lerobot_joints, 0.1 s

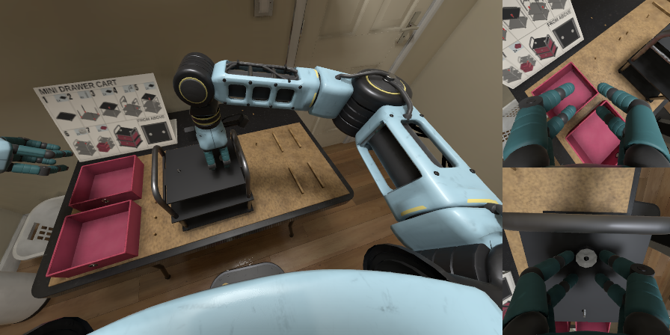R joints 94 13 -85 92 94 -96 -108, 428 24 230, 0 0 -100, -99 -14 0, 33, tips 19 -24 131, 19 25 132, -19 20 130, -19 -20 130. L joints 125 98 -112 108 104 -72 66, 469 409 277, 47 -33 -82, -58 -82 0, 30, tips 19 22 131, 19 -24 131, -19 -23 131, -19 22 131. Torso joints 652. Base. Camera 124 -12 601, 56 -11 -82, -19 -98 0
{"right_j1.pos": 93.7, "right_j2.pos": 13.0, "right_j3.pos": -85.1, "right_j4.pos": 92.3, "right_j5.pos": 93.6, "right_j6.pos": -95.6, "right_j7.pos": -108.5, "right_grip.pos": 29, "right_thumb_x.pos": 18.6, "right_thumb_y.pos": -23.8, "right_thumb_z.pos": 131.0, "right_index_x.pos": 18.6, "right_index_y.pos": 25.3, "right_index_z.pos": 131.7, "right_middle_x.pos": -18.6, "right_middle_y.pos": 20.4, "right_middle_z.pos": 130.2, "right_ring_x.pos": -18.6, "right_ring_y.pos": -19.9, "right_ring_z.pos": 130.1, "left_j1.pos": 125.0, "left_j2.pos": 97.5, "left_j3.pos": -111.5, "left_j4.pos": 108.3, "left_j5.pos": 103.9, "left_j6.pos": -71.6, "left_j7.pos": 65.8, "left_grip.pos": 27, "left_thumb_x.pos": 19.0, "left_thumb_y.pos": 22.4, "left_thumb_z.pos": 131.3, "left_index_x.pos": 18.6, "left_index_y.pos": -23.6, "left_index_z.pos": 131.4, "left_middle_x.pos": -18.6, "left_middle_y.pos": -23.0, "left_middle_z.pos": 131.2, "left_ring_x.pos": -18.6, "left_ring_y.pos": 22.4, "left_ring_z.pos": 130.6, "t1.pos": 652.0, "forward.pos": 0.0, "left.pos": 0.0, "turn_left.pos": 0.0}

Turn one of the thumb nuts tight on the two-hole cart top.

{"right_j1.pos": 93.8, "right_j2.pos": 14.5, "right_j3.pos": -84.9, "right_j4.pos": 95.7, "right_j5.pos": 94.1, "right_j6.pos": -95.6, "right_j7.pos": -143.5, "right_grip.pos": 29, "right_thumb_x.pos": 18.5, "right_thumb_y.pos": -24.4, "right_thumb_z.pos": 131.0, "right_index_x.pos": 18.6, "right_index_y.pos": 25.4, "right_index_z.pos": 130.8, "right_middle_x.pos": -18.6, "right_middle_y.pos": 24.4, "right_middle_z.pos": 131.2, "right_ring_x.pos": -18.6, "right_ring_y.pos": -23.9, "right_ring_z.pos": 131.2, "left_j1.pos": 125.2, "left_j2.pos": 97.4, "left_j3.pos": -111.3, "left_j4.pos": 108.2, "left_j5.pos": 104.0, "left_j6.pos": -71.9, "left_j7.pos": 65.9, "left_grip.pos": 27, "left_thumb_x.pos": 19.0, "left_thumb_y.pos": 22.6, "left_thumb_z.pos": 131.3, "left_index_x.pos": 18.6, "left_index_y.pos": -23.1, "left_index_z.pos": 131.5, "left_middle_x.pos": -18.6, "left_middle_y.pos": -23.6, "left_middle_z.pos": 131.3, "left_ring_x.pos": -18.6, "left_ring_y.pos": 22.6, "left_ring_z.pos": 130.6, "t1.pos": 650.2, "forward.pos": 0.0, "left.pos": 0.0, "turn_left.pos": 0.0}
